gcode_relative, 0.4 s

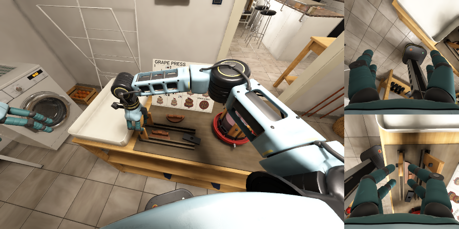R 451 57 1008, 0 0 -100, 91 -42 0, 25, tips 19 -21 131, 19 21 131, -19 20 131, -19 -21 131. L 401 381 1151, 0 0 -100, 27 -96 0, 112, tips 19 66 131, 19 -66 131, -19 -66 131, -19 66 131. Base. Camera 127 -16 1461, 60 -15 -79, -25 -97 0

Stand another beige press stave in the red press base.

T1 G91 G1 X-1.3 Y2.1 Z-31.0 A0.0 B0.0 C0.0 S12.0
T1 M100 (thumb) 0.0 5.5 -0.4
T1 M100 (index) 0.0 -7.9 -1.0
T1 M100 (middle) 0.0 -7.0 -0.9
T1 M100 (ring) 0.0 7.4 -1.0
